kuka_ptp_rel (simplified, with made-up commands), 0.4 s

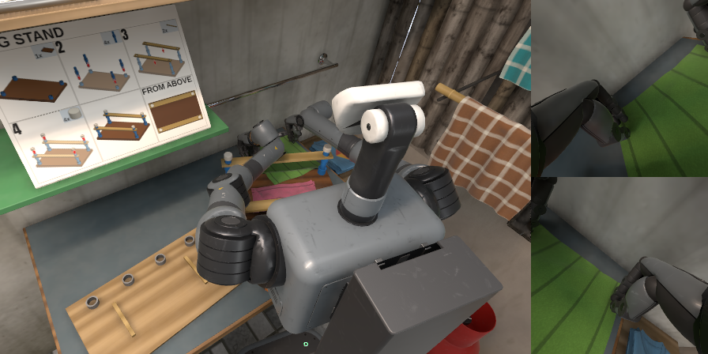R joints 47 29 -33 52 47 -47 1, 761 -252 816, 3 1 -100, 96 27 3, 0, tips 17 30 122, 23 40 121, 6 46 122, -13 48 121. L joints 62 -1 -63 39 19 -60 75, 716 -58 817, 3 0 -100, -98 -19 -3, 9, tips 16 -22 123, 23 -46 123, 6 -49 124, -13 -48 121. Torso joints 655. Base. Camera -238 311 1730, 64 -30 -71, -36 -93 7

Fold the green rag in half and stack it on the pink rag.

R: PTP_REL {A1 -0.48, A2 0.43, A3 0.17, A4 1.31, A5 -0.38, A6 -0.49, A7 0.58}
R: SET_thumb({thumb_x -1.3, thumb_y -1.2, thumb_z 2.2})
R: SET_index({index_x 0.8, index_y 4.1, index_z 2.2})
R: SET_middle({middle_x 0.0, middle_y -0.1, middle_z 1.2})
L: PTP_REL {A1 -0.07, A2 0.03, A3 0.14, A4 0.40, A5 -0.04, A6 -0.23, A7 -0.03}
L: GRIP(0.0)
L: SET_thumb({thumb_x 0.2, thumb_y 2.9, thumb_z 2.2})
L: SET_index({index_x 0.5, index_y -3.9, index_z 1.5})
L: SET_middle({middle_x 0.0, middle_y 0.0, middle_z 0.8})
